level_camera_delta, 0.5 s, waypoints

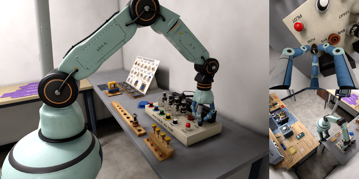R 292 398 671, 0 100 0, 56 1 83, 26, tips 0 -21 146, 20 8 146, -17 13 146. Base. Camera 493, -2 33 94, 100 5 0

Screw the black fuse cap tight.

R500492500500500500503t500499501i500503501m497499501
